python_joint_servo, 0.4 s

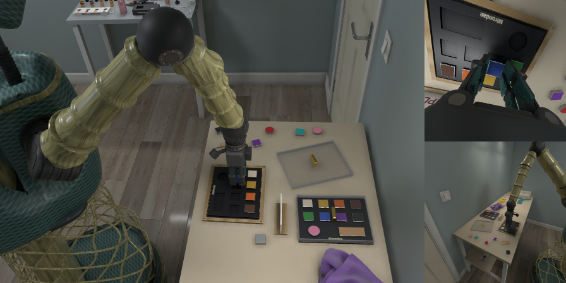R joints 145 25 1 127 -55 -25 74, 570 -329 54, 0 0 -100, 60 80 0, 31. Torso joints 578. Base. Camera 132 -1164 1136, 29 66 -69, 88 -47 -9
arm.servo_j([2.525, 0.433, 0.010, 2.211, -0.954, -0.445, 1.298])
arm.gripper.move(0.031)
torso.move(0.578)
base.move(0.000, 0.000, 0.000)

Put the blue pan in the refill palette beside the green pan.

arm.servo_j([2.522, 0.434, 0.005, 2.226, -0.977, -0.436, 1.308])
arm.gripper.move(0.027)
